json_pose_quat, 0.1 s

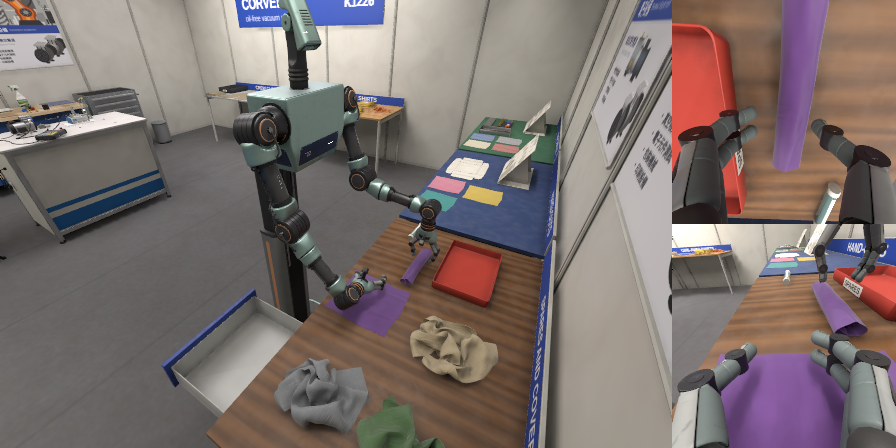R 364 15 850, 0 95 -31, 100 0 0, 60, tips 0 -39 146, 12 37 146, -12 37 146. L 498 219 874, 0 0 -100, -100 0 0, 60, tips 0 39 145, 12 -38 147, -12 -38 147. Base. Camera 744 -845 1716, -46 70 -55, 84 54 -2
{"right": {"position": [0.364, 0.015, 0.850], "rotation": [0.416, -0.572, -0.573, -0.415], "gripper": 0.060, "thumb": [0.000, -0.039, 0.146], "index": [0.012, 0.037, 0.146], "middle": [-0.012, 0.037, 0.146]}, "left": {"position": [0.498, 0.219, 0.874], "rotation": [0.002, -0.707, 0.707, 0.000], "gripper": 0.060, "thumb": [0.000, 0.039, 0.145], "index": [0.012, -0.038, 0.147], "middle": [-0.012, -0.038, 0.147]}, "base": [0.000, 0.000, 0.000]}

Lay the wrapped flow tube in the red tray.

{"right": {"index": [0.012, 0.038, 0.146]}, "left": {"position": [0.497, 0.219, 0.873], "rotation": [0.003, -0.707, 0.707, -0.001], "gripper": 0.061}}
